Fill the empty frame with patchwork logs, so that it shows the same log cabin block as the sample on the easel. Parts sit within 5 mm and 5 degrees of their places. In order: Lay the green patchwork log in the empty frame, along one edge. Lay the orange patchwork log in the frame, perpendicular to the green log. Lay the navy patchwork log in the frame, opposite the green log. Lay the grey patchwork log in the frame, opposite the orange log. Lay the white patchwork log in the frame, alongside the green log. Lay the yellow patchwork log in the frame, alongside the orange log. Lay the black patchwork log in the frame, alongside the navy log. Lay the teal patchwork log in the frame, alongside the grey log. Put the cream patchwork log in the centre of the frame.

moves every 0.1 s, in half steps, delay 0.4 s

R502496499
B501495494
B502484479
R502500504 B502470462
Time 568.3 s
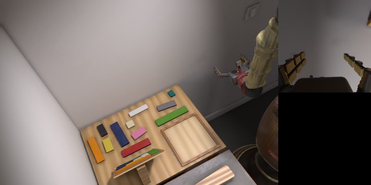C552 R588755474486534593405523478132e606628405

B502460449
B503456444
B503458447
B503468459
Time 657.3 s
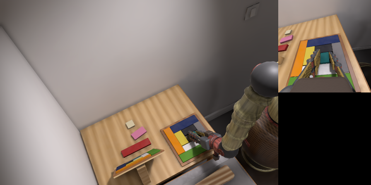C552 R536805396460567563590516540033e582656364

R501496502499500498500
R501496502500500497500
R497494503504500489500
R495490504508500481500
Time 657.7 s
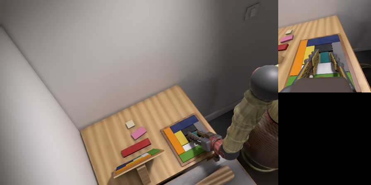C552 R536806395460566564590516541044e581658362

R494490502508500481500
R497492503509500485500
R509494508
R523496512500500497500
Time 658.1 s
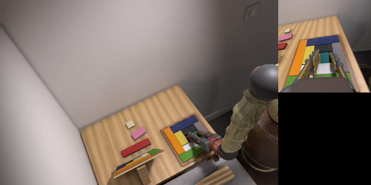C552 R536805395464567565591510541041e581657363

R524496514
R520496512500500500500
R515498509
hold
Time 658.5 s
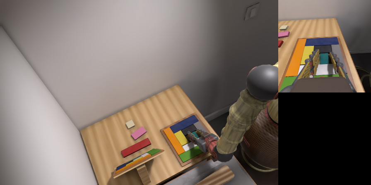C552 R536804396470567568591499541041e579656362

R503498503
hold
hold
hold
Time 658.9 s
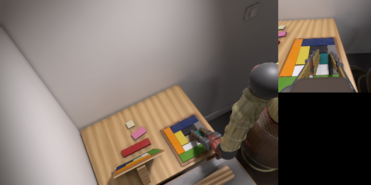C552 R540804398470567568591499542041e580655363

R501492502
R498486501
R498480501
R497476503500500500519
R479480512497500500500
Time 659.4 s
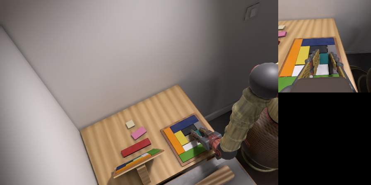C552 R540804398470567568591499541041e580655363

R455488521496502501500
R430494529493502504500
R412496534491500502500
R392494542490500503500
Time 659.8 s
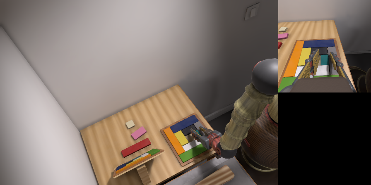C552 R539800398470567568591499542041e582652364

R380492547487500506500
R376492548486498509500
R375490549489498509500
R374490545490498510500
